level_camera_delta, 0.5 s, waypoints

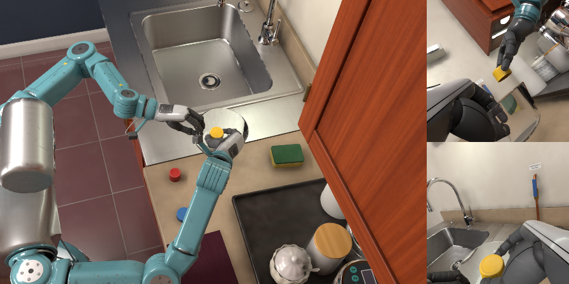R 87 1090 761, -36 59 72, 90 1 44, 20, tips 15 21 124, 16 69 125, 6 44 64. L 33 1166 820, 69 71 -13, -71 70 5, 0, tips 15 -40 124, 21 -57 124, 4 -54 125. Camera 1266, 6 83 56, 100 -7 0

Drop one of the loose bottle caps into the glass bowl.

R532547554502487500485t501513497i502486497m500501499 L499498500500500499499t503484494i500506498m501508495
